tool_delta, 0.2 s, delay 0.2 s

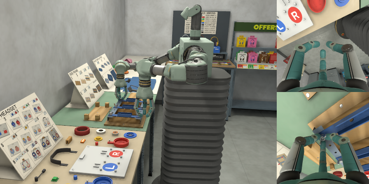R -124 635 1950, 0 100 0, 32 0 -95, 13, tips 0 -16 147, 12 7 146, -12 7 146. L 37 514 1318, 0 100 0, 6 0 100, 21, tips 0 19 146, 16 -9 147, -16 -9 147. Base. Camera 702, 0 29 96, 100 -1 0

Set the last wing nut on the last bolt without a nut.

R499499500500500613487t500505498i495498498m502497499 L500500500t500500501i500500500m500500500
